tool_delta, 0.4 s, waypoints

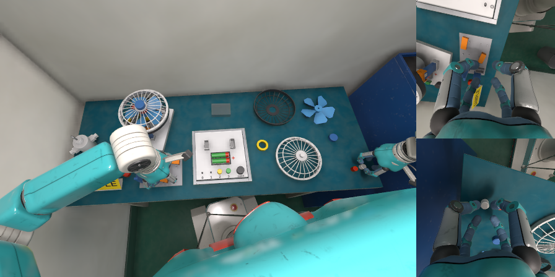R 542 655 165, -1 100 0, -89 -1 45, 28, tips 0 -21 123, 21 0 123, 0 21 123, -21 0 123. L -143 543 114, 0 100 0, 85 0 -52, 35, tips 0 24 123, 24 0 124, 0 -24 123, -24 0 124. Base. Camera 694, -2 93 38, 100 2 0

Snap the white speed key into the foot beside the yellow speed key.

R500498522501501501495t500504500i496500500m500497500r504500500 L500500500500500500501t500500501i500500500m500500500r500500500
